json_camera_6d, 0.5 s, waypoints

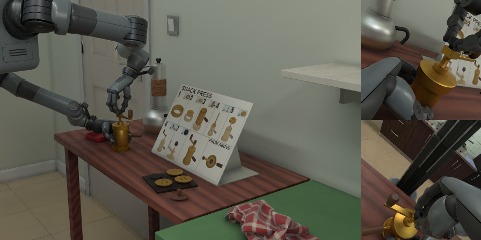R -235 -40 1847, 0 96 27, -78 17 -60, 12, tips 11 32 122, 25 61 123, 6 62 124, -13 42 57. L -237 77 1883, 54 64 -55, -79 16 -58, 49, tips 16 -13 123, 26 -78 125, 6 -80 124, -14 -43 57. Base. Camera 616, 0 -96 -27
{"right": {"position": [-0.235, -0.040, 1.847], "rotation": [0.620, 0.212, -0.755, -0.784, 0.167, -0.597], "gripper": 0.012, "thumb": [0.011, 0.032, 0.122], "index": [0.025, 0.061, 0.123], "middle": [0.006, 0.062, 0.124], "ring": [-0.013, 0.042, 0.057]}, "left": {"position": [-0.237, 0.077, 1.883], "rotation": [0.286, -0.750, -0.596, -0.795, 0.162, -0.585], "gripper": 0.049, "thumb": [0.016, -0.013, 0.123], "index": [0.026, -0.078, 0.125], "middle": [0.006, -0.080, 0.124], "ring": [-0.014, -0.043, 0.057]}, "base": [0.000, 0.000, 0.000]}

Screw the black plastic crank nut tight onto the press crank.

{"right": {"position": [-0.234, -0.041, 1.848], "rotation": [0.615, 0.211, -0.760, -0.788, 0.165, -0.592], "gripper": 0.000, "thumb": [0.022, 0.070, 0.104], "index": [0.024, 0.044, 0.117], "middle": [0.006, 0.041, 0.114], "ring": [-0.013, 0.041, 0.058]}, "left": {"position": [-0.236, 0.077, 1.883], "rotation": [0.286, -0.752, -0.594, -0.792, 0.163, -0.588], "gripper": 0.035, "thumb": [0.022, -0.056, 0.109], "index": [0.025, -0.057, 0.121], "middle": [0.005, -0.057, 0.117], "ring": [-0.013, -0.043, 0.057]}, "base": [0.000, 0.000, 0.000]}
